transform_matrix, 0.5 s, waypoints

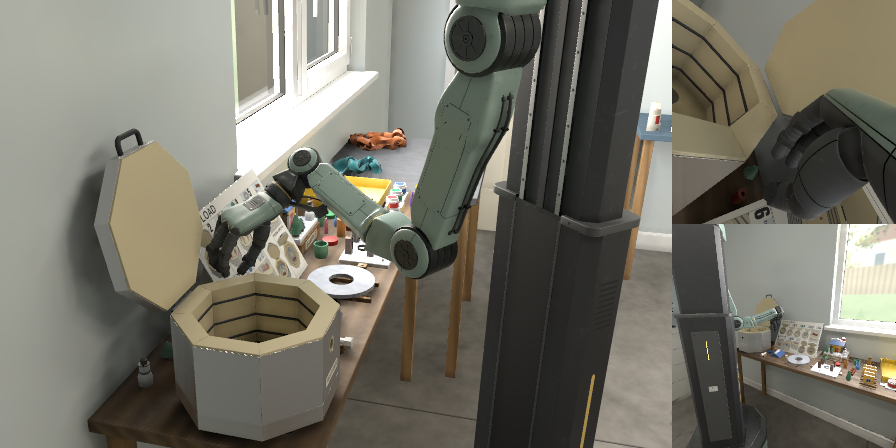R 369 -410 191, 31 -10 -95, 94 20 28, 28, tips 19 33 149, 30 79 150, 8 80 149, -14 48 80. Base. Camera 833 891 846, -44 -81 -38, -88 47 1
matrix: -0.165 0.937 0.309 0.369 0.974 0.205 -0.100 -0.410 -0.157 0.285 -0.946 0.191; gripper: 0.028; thumb: 0.019 0.033 0.149; index: 0.030 0.079 0.150; middle: 0.008 0.080 0.149; ring: -0.014 0.048 0.080
base: 0.000 0.000 0.000

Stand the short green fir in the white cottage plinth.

matrix: -0.252 0.912 0.323 0.371 0.952 0.294 -0.089 -0.428 -0.176 0.285 -0.942 0.152; thumb: 0.019 0.033 0.148; ring: -0.014 0.048 0.079
